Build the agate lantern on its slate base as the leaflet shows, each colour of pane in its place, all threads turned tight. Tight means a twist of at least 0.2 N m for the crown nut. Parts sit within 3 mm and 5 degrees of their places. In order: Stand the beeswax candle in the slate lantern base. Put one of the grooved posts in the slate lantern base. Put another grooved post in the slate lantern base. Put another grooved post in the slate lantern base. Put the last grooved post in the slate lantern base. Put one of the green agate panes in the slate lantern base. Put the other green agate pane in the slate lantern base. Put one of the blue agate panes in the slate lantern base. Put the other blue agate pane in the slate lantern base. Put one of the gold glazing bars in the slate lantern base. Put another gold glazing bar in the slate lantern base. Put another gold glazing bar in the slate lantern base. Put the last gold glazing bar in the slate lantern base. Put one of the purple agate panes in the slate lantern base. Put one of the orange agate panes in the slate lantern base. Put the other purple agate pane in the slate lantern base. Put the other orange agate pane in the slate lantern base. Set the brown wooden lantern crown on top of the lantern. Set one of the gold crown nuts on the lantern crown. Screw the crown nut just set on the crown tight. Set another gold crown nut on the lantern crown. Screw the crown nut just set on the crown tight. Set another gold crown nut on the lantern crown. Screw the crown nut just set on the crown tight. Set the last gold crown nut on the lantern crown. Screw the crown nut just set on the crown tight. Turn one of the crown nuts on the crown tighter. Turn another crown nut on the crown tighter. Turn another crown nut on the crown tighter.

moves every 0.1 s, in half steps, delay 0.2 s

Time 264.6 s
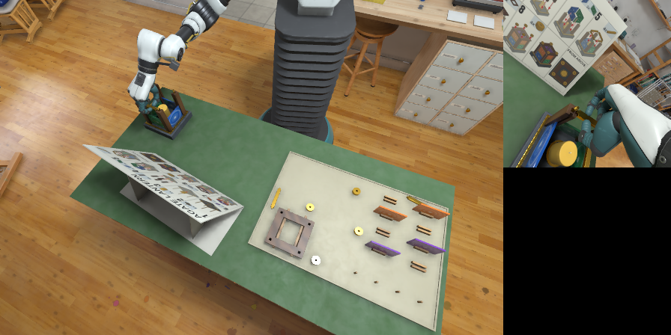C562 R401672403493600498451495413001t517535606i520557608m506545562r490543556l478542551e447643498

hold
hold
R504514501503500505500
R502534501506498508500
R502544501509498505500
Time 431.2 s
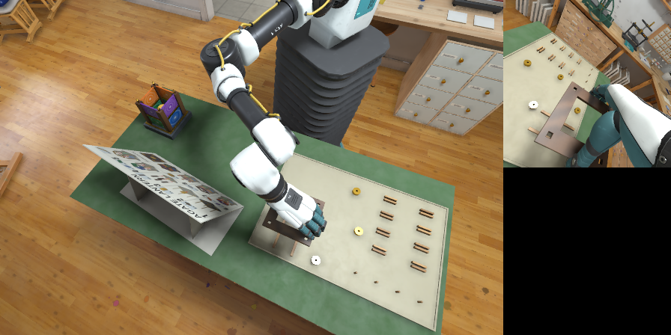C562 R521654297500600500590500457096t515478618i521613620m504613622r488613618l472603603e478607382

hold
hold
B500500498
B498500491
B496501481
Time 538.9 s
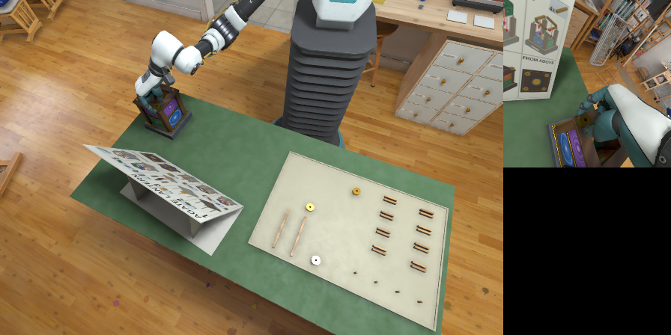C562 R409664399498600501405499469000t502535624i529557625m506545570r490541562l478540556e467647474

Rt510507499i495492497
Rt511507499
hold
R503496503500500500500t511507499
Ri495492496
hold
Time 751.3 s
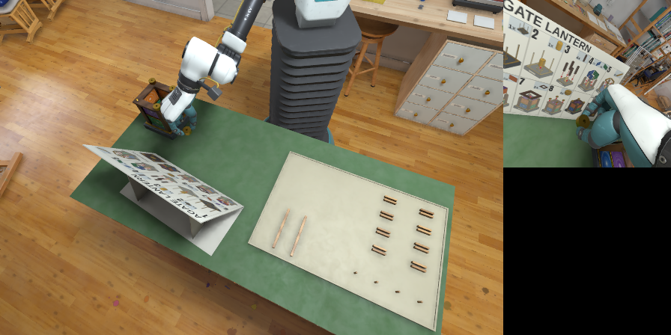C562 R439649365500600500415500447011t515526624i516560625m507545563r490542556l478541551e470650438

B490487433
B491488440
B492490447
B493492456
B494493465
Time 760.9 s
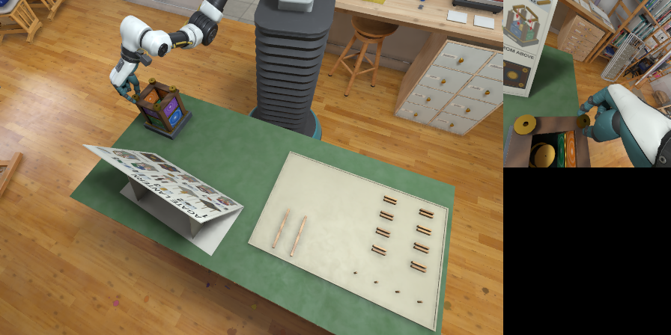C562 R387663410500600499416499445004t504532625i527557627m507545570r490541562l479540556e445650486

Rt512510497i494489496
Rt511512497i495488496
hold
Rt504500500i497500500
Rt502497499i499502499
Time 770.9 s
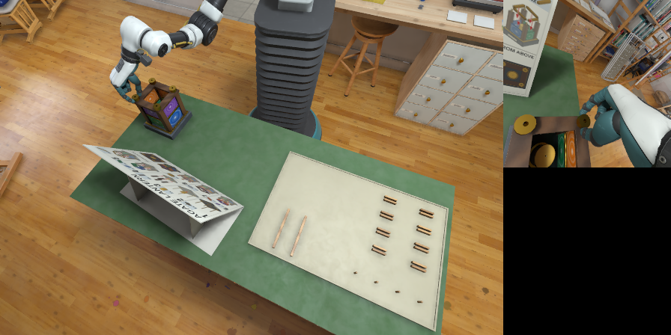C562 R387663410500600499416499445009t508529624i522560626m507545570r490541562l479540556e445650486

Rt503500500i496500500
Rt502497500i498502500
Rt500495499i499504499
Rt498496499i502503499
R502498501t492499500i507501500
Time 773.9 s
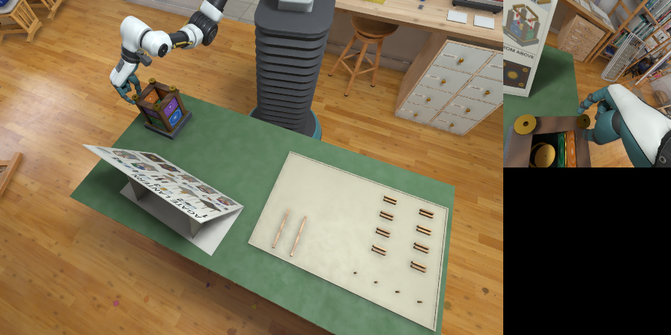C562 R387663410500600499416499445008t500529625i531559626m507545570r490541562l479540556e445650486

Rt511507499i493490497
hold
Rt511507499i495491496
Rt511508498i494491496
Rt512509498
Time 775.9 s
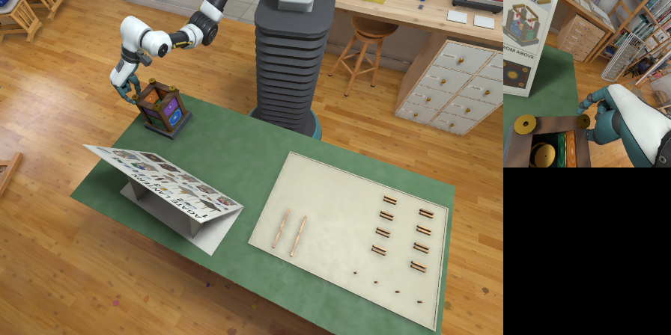C562 R387663410500600499416499445006t499530624i531558626m507545570r490541562l479540556e445650486

Rt511507500i494491497
Rt511507499i494491496
Rt512507499i495491496
Rt512508498i494491496
Rt512509497i493490495
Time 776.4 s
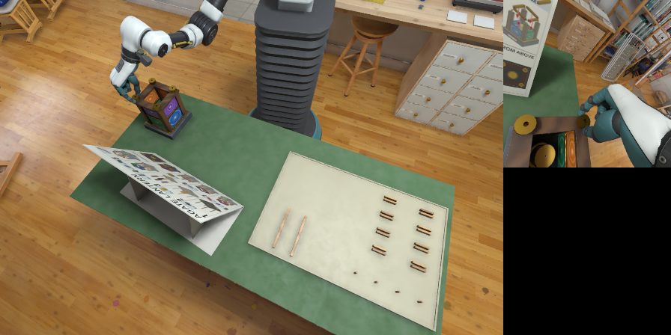C562 R387663410500600499416499445004t503532625i527557626m507545570r490541562l479540556e445650486

Rt512510497
Rt512511496i495489495
Ri497488496
Rt509513496
Rt503498500i498502500
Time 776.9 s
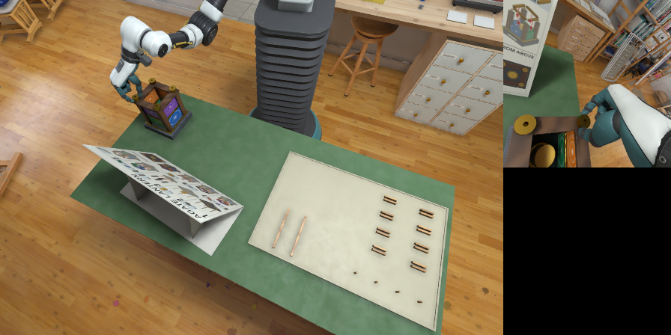C562 R387663410500600499416499445010t512527624i519561626m507545570r490541562l479540556e445650486

Rt501495500i499505500
Rt498495500i501504500
Rt493498500i506502500
Rt487503500i511497500
Rt485507500i513494500
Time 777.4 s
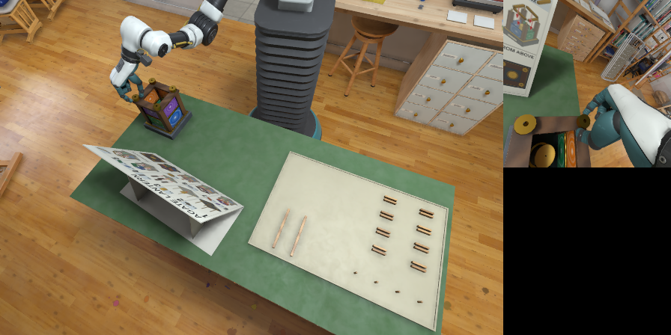C562 R387663410500600499416499445017t514523624i517565626m507545570r490541562l479540556e445650486

Rt490508500i509492500
Rt499509500i502491499
Rt507512499i495488497
Rt510513499i492487496
Rt511507500i494490497
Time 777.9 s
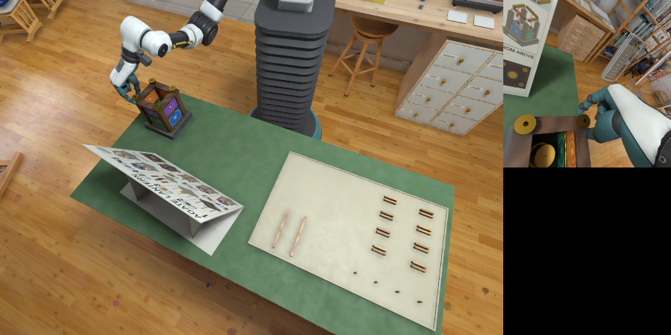C562 R387663410500600499416499445004t500532625i530556626m507545570r490541562l479540556e445650486

Rt511507499
Ri495491496
Rt512508498i494491496
Rt512508497i493491495
Rt512510497i493490495
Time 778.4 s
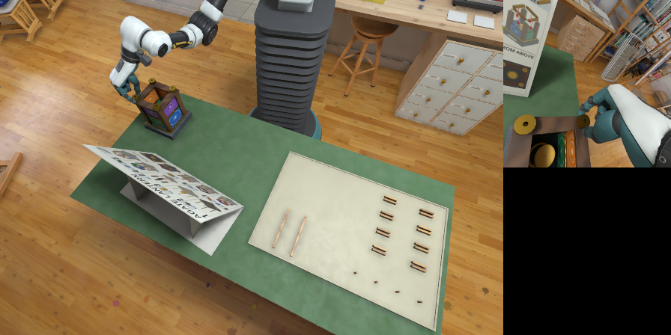C562 R387663410500600499416499445004t504531625i527557626m507545570r490541562l479540556e445650486

Rt512511497
Rt511512497i496488496
hold
Rt503499500i497501500
Rt501496500i499504500
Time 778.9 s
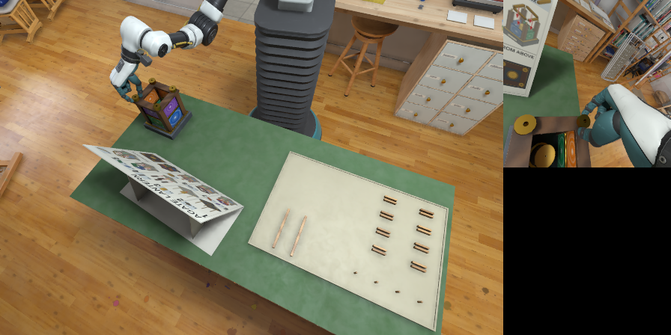C562 R387663410500600499416499445011t513527625i517561626m507545570r490541562l479540556e445650486

Rt500495499
Rt496497499i504503499
Rt490501500i510499500
Rt486505500i514495500
Rt487508500i512493500
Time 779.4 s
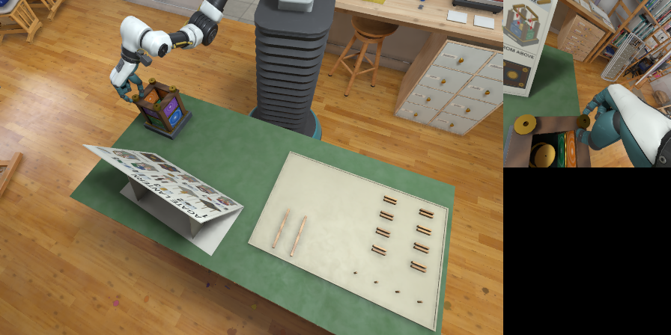C562 R387663410500600499416499445017t513523624i518565626m507545570r490541562l479540556e445650486

Rt495509500i505492499
Rt504511500i497490498
Rt510513499i493487497
Rt511508499i493490497
hold
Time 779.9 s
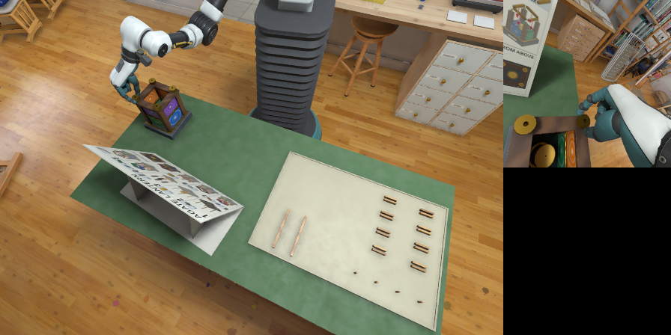C562 R387663410500600499416499445002t501533625i529556626m507545570r490541562l479540556e445650486

Rt511507499i494491496
Rt511508498i494491496
Rt512509498i494491496
Rt512509497i494490495
Rt512511497i494489496
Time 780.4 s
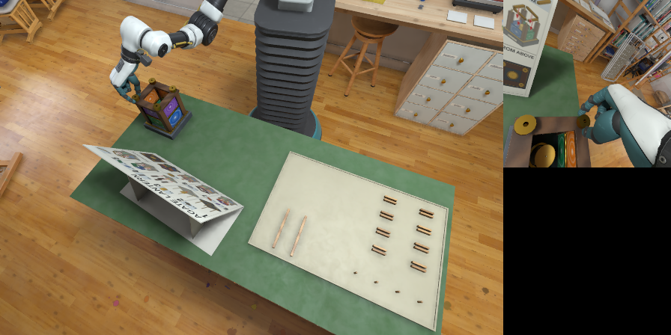C562 R387663410500600499416499445006t505530625i525558626m507545570r490541562l479540556e445650486

Rt511512497
Rt510513497i496488496
Rt505500499i497500499
Rt502497499i498503499
Rt501495499i500504499
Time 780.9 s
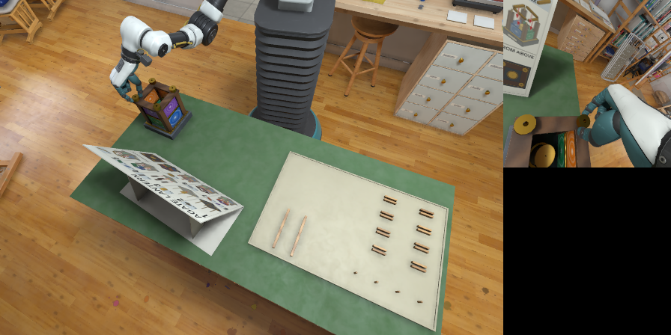C562 R387663410500600499416499445011t514527625i516561626m507545570r490541562l479540556e445650486

Rt498497500i503503500
Rt492499500i507501500
Rt487504500i512497500
Rt486507500i513493500
Rt491508500i508492500
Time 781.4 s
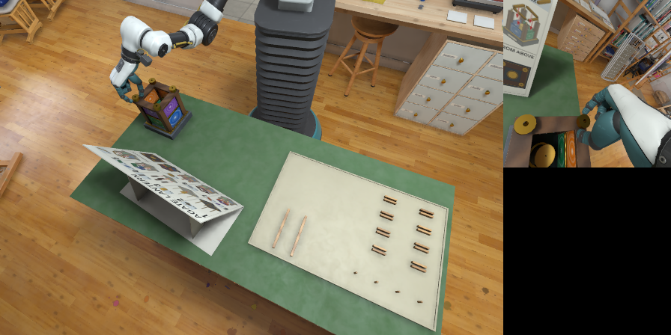C562 R387663410500600499416499445017t510523624i520565626m507545570r490541562l479540556e445650486

Rt500510500i500491499
Rt508512499i494488497
Rt511512498i493487496
Rt511507499i494490497
Ri494491497
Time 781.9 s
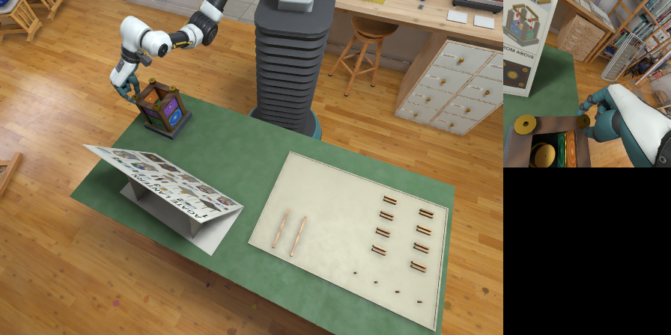C562 R387663410500600499416499445002t502533624i529556626m507545570r490541562l479540556e445650486

Rt511507499i494491496
Rt511508498i494491495
Rt512509497i494490495
Rt513510497i494490496
Ri495489496
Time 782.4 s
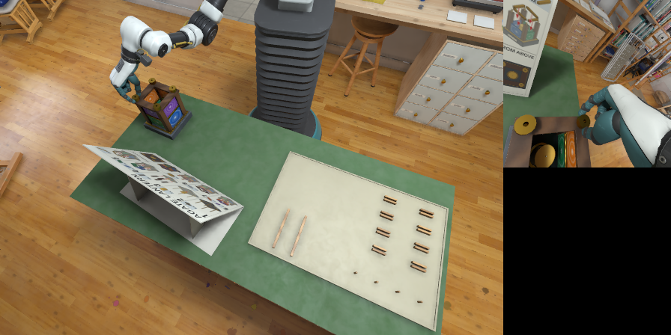C562 R387663410500600499416499445006t505530624i525558626m507545570r490541562l479540556e445650486

Rt511512497i496488496
hold
Rt503499500i497502500
Rt501496500i499504500
Rt499496500i500504500
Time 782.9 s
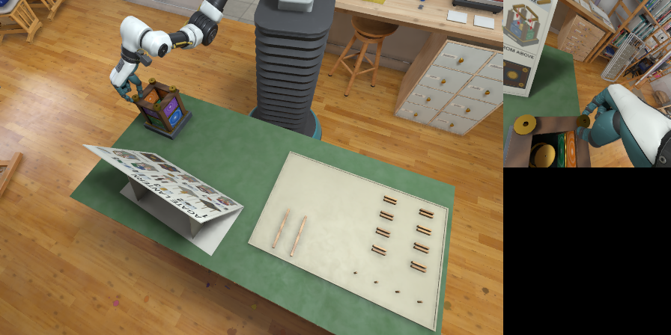C562 R387663410500600499416499445011t515527625i516561626m507545570r490541562l479540556e445650486

Rt494498500i505502500
Rt489501500i511499500
Rt486506500i514495500
Rt489508499i510493499
Rt496509500i503491499
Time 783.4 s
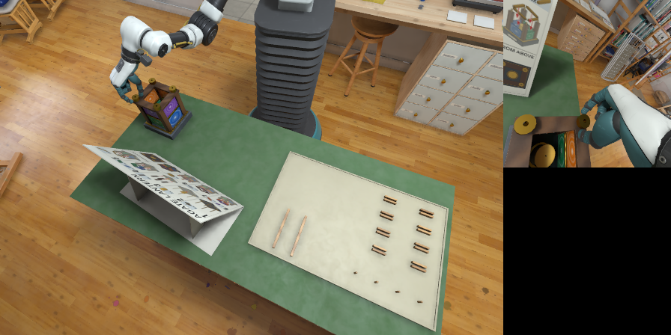C562 R387663410500600499416499445016t507524625i523564626m507545570r490541562l479540556e445650486

Rt505511499i496489497
Rt510512499i493487497
Rt511508499
Rt511507499i494491497
Rt511507499i494491496
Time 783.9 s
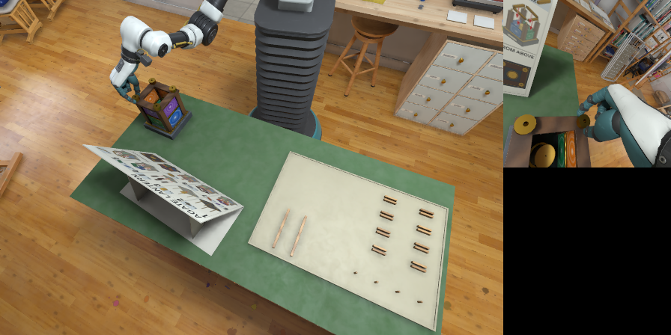C562 R387663410500600499416499445002t502533625i528556626m507545570r490541562l479540556e445650486

Rt511508498i493491495
R503498503t512509498
Rt512510497i494490496
Rt512511497i495489496
Rt511512497i495488496
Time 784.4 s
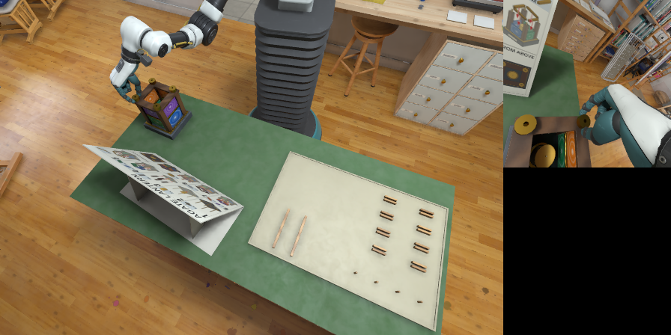C562 R387663410500600499416499445007t506529625i523559626m507545570r490541562l479540556e445650486

Rt510513496
Rt504499499i497500499
Rt502496499i499503499
Rt500495500i500504500
Rt496497500i503503500
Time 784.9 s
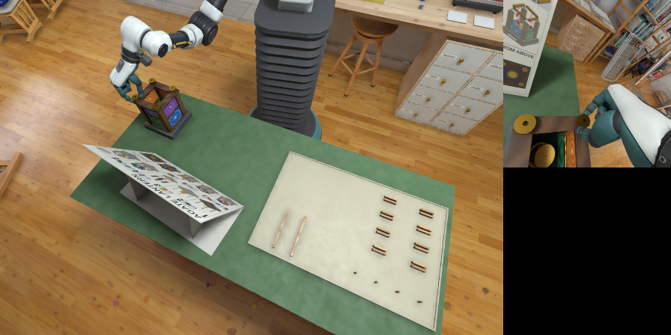C562 R387663410500600499416499445012t515526624i515562626m507545570r490541562l479540556e445650486

Rt491500500i509500500
Rt486505500i513496500
R502496501t487507500i513493500
Rt493508500i506492500
Rt502510499i499490498
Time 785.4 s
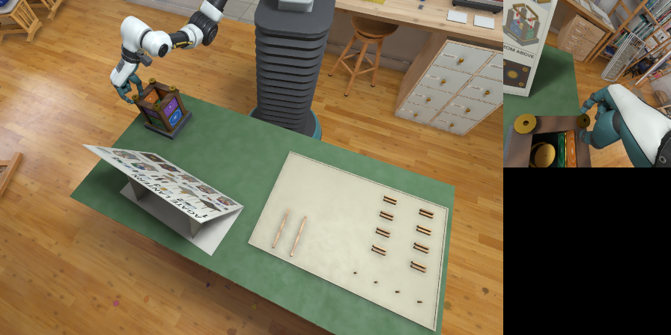C562 R387663410500600499416499445014t504525624i526563626m507545570r490541562l479540556e445650486

Rt509513499i493487497
Rt510512499i493487496
Rt511507500i494490497
Ri494491496
Rt511507499i493491496
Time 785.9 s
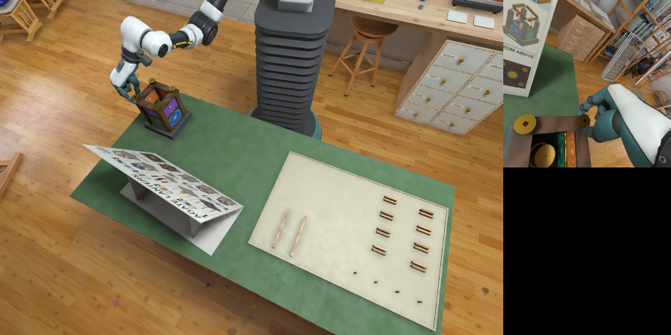C562 R387663410500600499416499445002t502533625i529556626m507545570r490541562l479540556e445650486

Rt512508498
Rt512509497i493490495
Rt512510496i494489495
Rt511511496i494489495
R503494503499500502500t510513497
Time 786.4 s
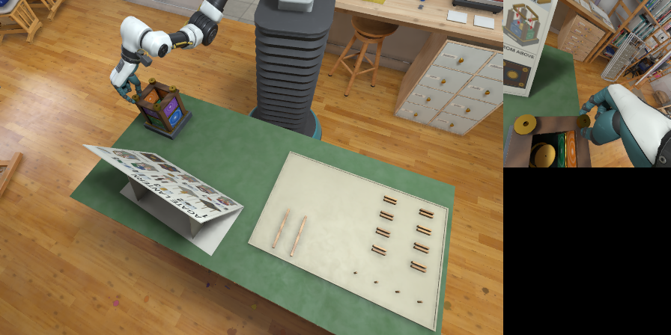C562 R387663410500600499416499445008t507529625i522560626m507545570r490541562l479540556e445650486

Rt508513497i498487496
Rt502498500i498502500
Rt501495500i499504500
R502496501t499495500i502504500
Rt494498500i507502500
